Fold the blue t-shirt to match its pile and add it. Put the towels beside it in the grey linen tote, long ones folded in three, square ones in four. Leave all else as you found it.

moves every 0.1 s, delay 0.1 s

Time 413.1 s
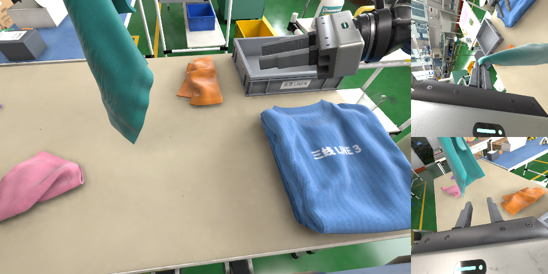C553 R523541324409532525526500596034e624527260 L456472329572555541451583473003e390481251 E494553

R498490498501496504500 L509504503500518502500
R498490498502495504500 L510504503500518501500
R497490497502495505500 L509504503499518501500
R497491498501496504500 L509503503499517501500e519504527
R498491498501496504500 L509503502500516501500e517513531
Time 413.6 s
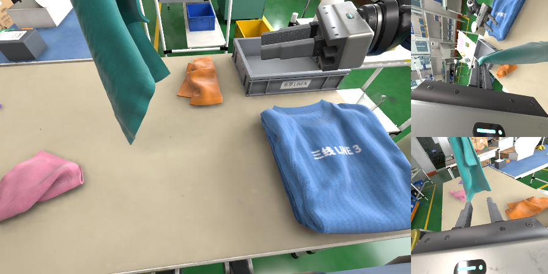C553 R522536323405524518519500598034e624528261 L461474330580558515443582490003e399482264 E494553

R498494498 L505503502500511501500e512516526
R499498499 Le506510514
hold
hold
hold
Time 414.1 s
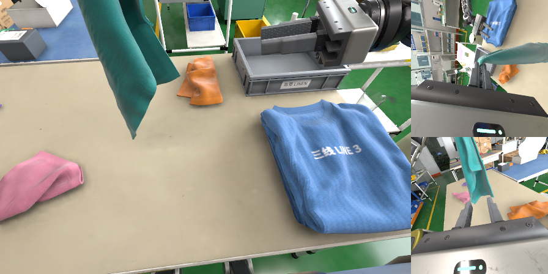C553 R521534322404522516516499599034e624528262 L462475331581558508442581495003e402486271 E494553

hold
hold
hold
E505492
E519470
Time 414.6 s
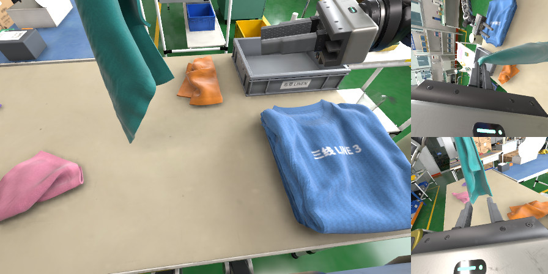C552 R521534322404522516517500599034e624528261 L463475331581558507442581495003e402486271 E495552

E535444
E544429
E539437
hold
hold
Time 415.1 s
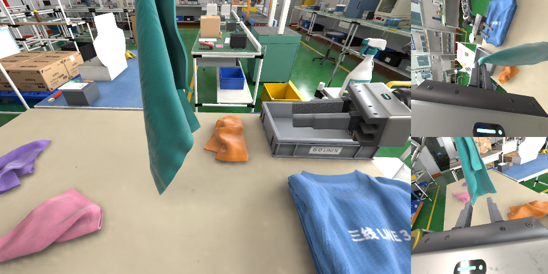C536 R539542313408522534534500594034e628536234 L482483332581558492442581506003e412494284 E505536

hold
hold
hold
hold
hold
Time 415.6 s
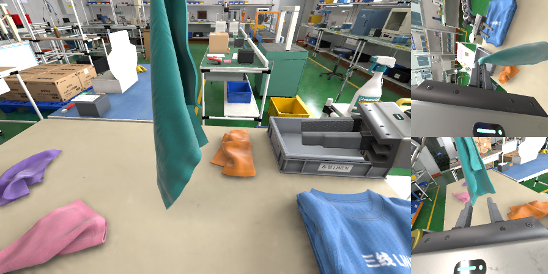C535 R540542312409522535536500593034e628537232 L484483332581558491442581507003e413494285 E506534

hold
hold
hold
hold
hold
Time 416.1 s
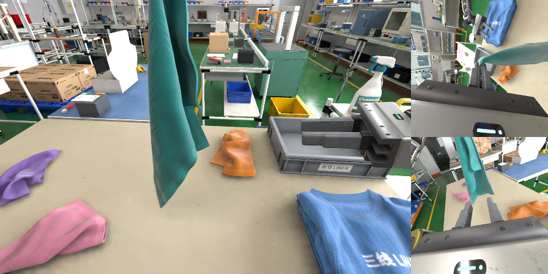C535 R540542312409522535536500593034e628537232 L484483332581558491442581507003e413494285 E506534

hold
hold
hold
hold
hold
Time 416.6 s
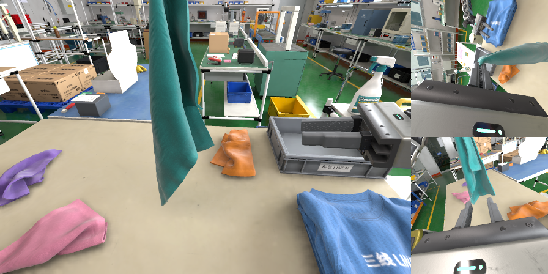C535 R540542312409522535536500593034e628537232 L484483332581558491442581507003e413494285 E506534

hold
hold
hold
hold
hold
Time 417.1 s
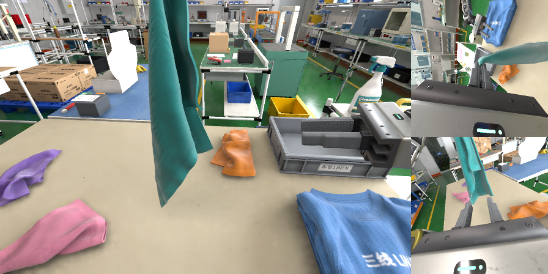C535 R540542312409522535536500593034e628537232 L484483332581558491442581507003e413494285 E506534

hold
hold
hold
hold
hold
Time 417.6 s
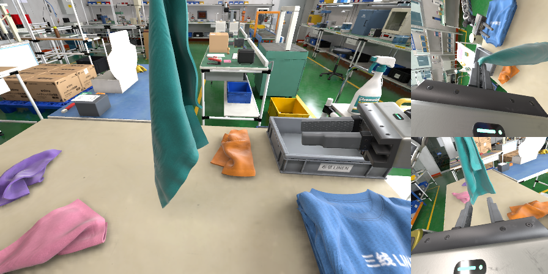C535 R540542312409522535536500593034e628537232 L484483332581558491442581507003e413494285 E506534

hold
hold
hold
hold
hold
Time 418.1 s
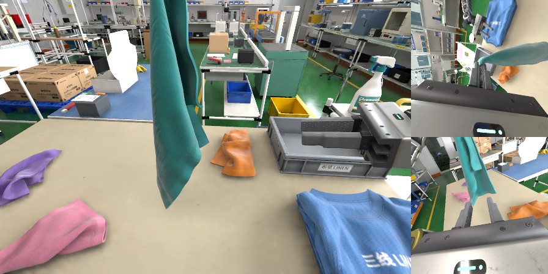C535 R540542312409522535536500593034e628537232 L484483332581558491442581507003e413494285 E506534

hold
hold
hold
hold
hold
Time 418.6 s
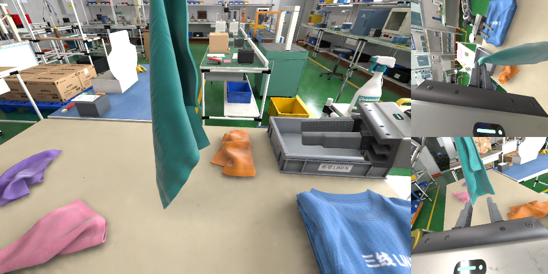C535 R540542312409522535536500593034e628537232 L484483332581558491442581507003e413494285 E506534

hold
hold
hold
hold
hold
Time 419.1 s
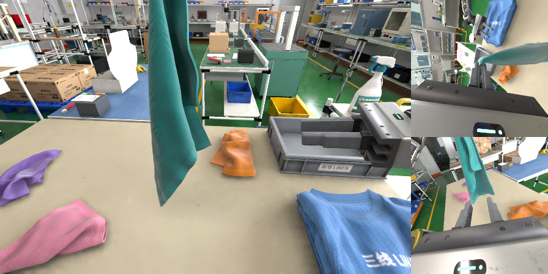C535 R540542312409522535536500593034e628537232 L484483332581558491442581507003e413494285 E506534

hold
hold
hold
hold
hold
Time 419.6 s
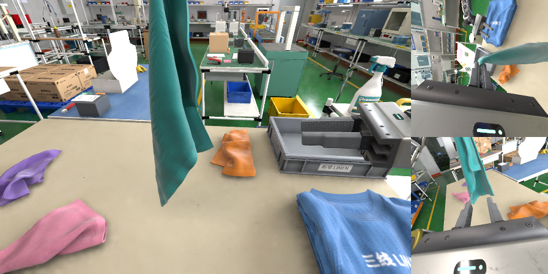C535 R540542312409522535536500593034e628537232 L484483332581558491442581507003e413494285 E506534

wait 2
R484495503500503501500
R467490506500507501500
R459488506501509501500e495489525
R462487506501509501497e493480525 Le500499500
R472489504501507501500
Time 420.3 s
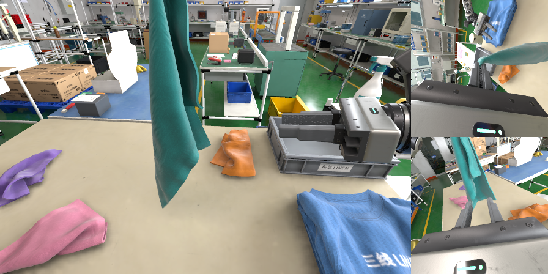C535 R527539314412521544545499590031e626533241 L484484332581558491442581507003e412495285 E506534

R482493502500504501500
R487495502500503501500
R488496502500503501500
R488497501500503500500e495480508
R487497501500503500500e493487511
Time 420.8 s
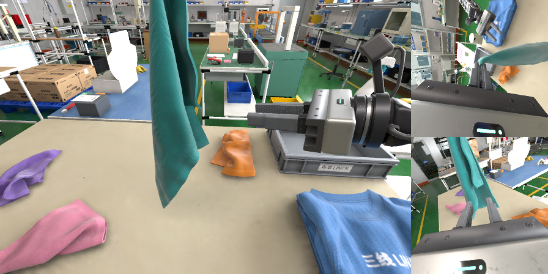C535 R517535316416519550551500586031e623522247 L484483332581558491442581507003e412494285 E506534

R484498504500504500500e493505518
R480499508500506501500e489521527
R478500511500508501500e485527532
R474499512501509501500
R472499513501509502500
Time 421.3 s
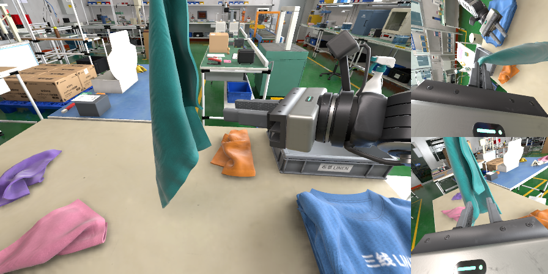C535 R507534319421519558559499581031e616530262 L484483332581558491442581507003e413494285 E506534

R481499509501507502500
R493499503
hold
R500500499
hold
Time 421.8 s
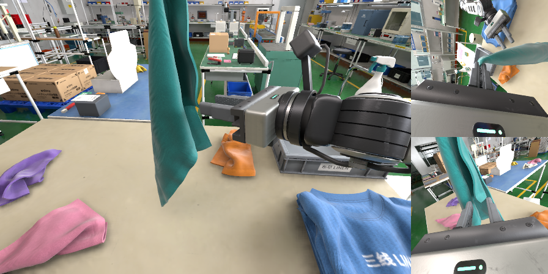C535 R501534322425517564565500576031e611535269 L484483332581558491442581507003e413494285 E506534

hold
hold
hold
hold
hold
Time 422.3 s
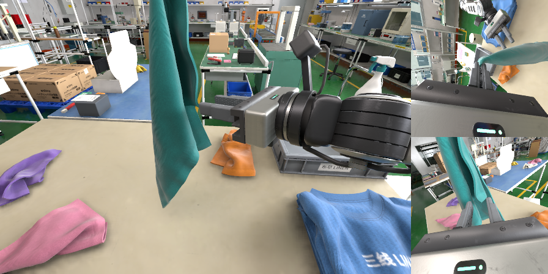C535 R500534322425517564565500576031e611535268 L484483332581558491442581507003e413494285 E506534

hold
hold
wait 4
R495501505
R490503510
R488503513
